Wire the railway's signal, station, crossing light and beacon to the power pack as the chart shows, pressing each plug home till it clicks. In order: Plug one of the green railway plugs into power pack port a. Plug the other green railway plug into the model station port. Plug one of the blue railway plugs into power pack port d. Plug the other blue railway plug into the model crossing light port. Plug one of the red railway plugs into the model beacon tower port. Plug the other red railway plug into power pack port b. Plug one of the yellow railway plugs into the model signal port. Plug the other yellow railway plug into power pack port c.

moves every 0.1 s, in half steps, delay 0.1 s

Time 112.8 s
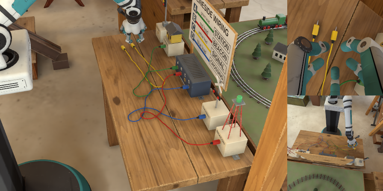C541 R487728629491586550599513496044t500470647i529491646m518524647r482524647l471490647e432608548

R477524540519458510500
R485524524516470509500
R493522512512484506500
R497512503505492503500
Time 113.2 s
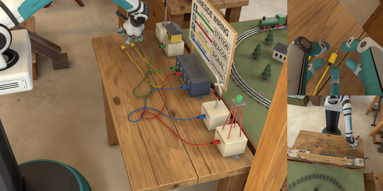C541 R483733636473579555596518520044t500470647i529491646m518524647r482524647l471490647e437620551

hold
hold
hold
R507512504502502500500
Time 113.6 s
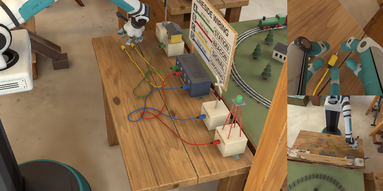C541 R483734636472579554596519522044t500470647i529491646m518524647r482524647l471490647e437622551

R515528511
R515532511500502500500
R512528507500504500500
R507524504
